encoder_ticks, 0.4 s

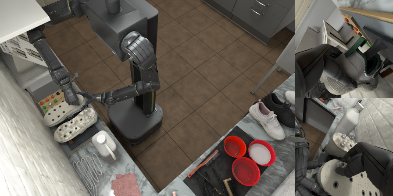R joints 82 29 -121 108 57 -25 26, 396 3 186, -6 0 -100, 30 95 -2, 13, tips 15 21 105, 13 55 106, 6 38 58, -9 35 52, -18 34 47. L joints -16 5 -32 82 -16 28 -83, 390 -29 125, 100 -4 7, 4 100 0, 66, tips 13 7 104, 18 -70 106, 4 -74 106, -10 -75 102, -23 -74 92. Torso joints 862. Base. Camera 463 710 1271, -32 -37 -87, -76 65 0
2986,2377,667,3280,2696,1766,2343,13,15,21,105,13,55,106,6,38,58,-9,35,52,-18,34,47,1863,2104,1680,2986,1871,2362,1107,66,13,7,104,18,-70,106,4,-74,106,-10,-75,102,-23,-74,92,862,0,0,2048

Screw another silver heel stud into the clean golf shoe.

2986,2376,667,3280,2697,1766,2342,5,1,28,104,25,49,105,6,38,58,-9,35,52,-18,34,47,1864,2104,1680,2986,1871,2361,1107,51,11,-26,106,18,-50,102,4,-59,103,-9,-70,102,-23,-74,92,862,0,0,2048
